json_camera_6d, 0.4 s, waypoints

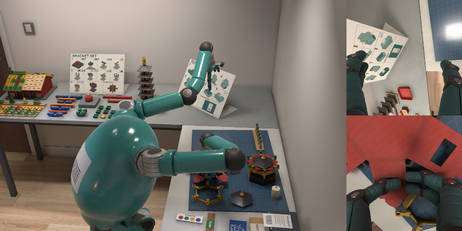R 165 306 1902, 2 83 55, 83 29 -47, 5, tips 0 -13 130, 12 9 130, -12 9 131. L 235 -215 2218, 24 63 74, -32 77 -55, 126, tips 0 75 145, 12 -74 147, -12 -74 147. Base. Camera 2008, -3 -87 -50
{"right": {"position": [0.165, 0.306, 1.902], "rotation": [0.551, -0.470, 0.689, 0.834, 0.294, -0.467], "gripper": 0.005, "thumb": [0.000, -0.013, 0.130], "index": [0.012, 0.009, 0.130], "middle": [-0.012, 0.009, 0.131]}, "left": {"position": [0.235, -0.215, 2.218], "rotation": [0.915, 0.105, -0.390, -0.324, 0.766, -0.554], "gripper": 0.126, "thumb": [0.000, 0.075, 0.145], "index": [0.012, -0.074, 0.147], "middle": [-0.012, -0.074, 0.147]}, "base": [0.000, 0.000, 0.000]}

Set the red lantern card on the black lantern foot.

{"right": {"position": [0.165, 0.306, 1.902], "rotation": [0.551, -0.470, 0.689, 0.834, 0.294, -0.467], "gripper": 0.000, "thumb": [0.000, -0.008, 0.127], "index": [0.012, 0.005, 0.128], "middle": [-0.012, 0.005, 0.128]}, "left": {"position": [0.340, -0.083, 2.186], "rotation": [0.740, 0.236, -0.630, -0.634, 0.556, -0.538], "gripper": 0.126, "thumb": [0.000, 0.075, 0.145], "index": [0.012, -0.074, 0.147], "middle": [-0.012, -0.074, 0.147]}, "base": [0.000, 0.000, 0.000]}
